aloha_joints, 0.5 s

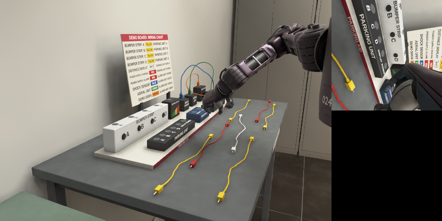R joints 70 109 -102 134 23 -80 60, 241 -510 112, -34 -53 -78, 87 -49 -4, 16, tips 13 19 105, 13 59 105, 5 36 62, -9 34 55, -18 33 50. Torso joints 674. Base. Camera 494 510 396, -6 -96 -26, -100 7 -1
[1.223, 1.907, -1.772, 2.345, 0.395, -1.396, 1.053, 0.20, 0.013, 0.019, 0.105, 0.013, 0.059, 0.105, 0.005, 0.036, 0.062, -0.009, 0.034, 0.055, -0.018, 0.033, 0.050, 0.674, 0.000, 0.000, 0.000]

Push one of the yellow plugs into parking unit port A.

[1.144, 1.748, -1.921, 2.174, 0.242, -1.333, 1.261, 0.20, 0.013, 0.019, 0.105, 0.013, 0.059, 0.105, 0.005, 0.036, 0.062, -0.009, 0.034, 0.055, -0.018, 0.032, 0.050, 0.674, 0.000, 0.000, 0.000]
